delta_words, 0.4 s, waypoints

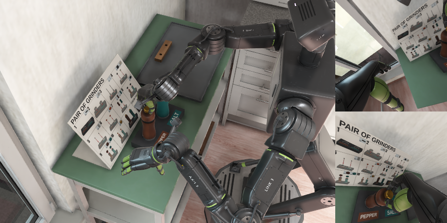R -78 1089 877, 1 100 1, -60 -1 80, 21, tips 15 29 124, 24 64 126, 6 64 125, -11 43 56, -22 42 51. L -77 1060 600, 0 100 0, 97 0 -23, 96, tips 15 12 123, 21 -106 124, 4 -106 125, -13 -107 122, -28 -104 102. Base. Camera 2085, 0 78 62, 100 0 0

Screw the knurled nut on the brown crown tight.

R left 1 up 3 away 1 ccw 21 open 10t500495500i500506500m500505500r500500501l500500500 L right 0 B500500500
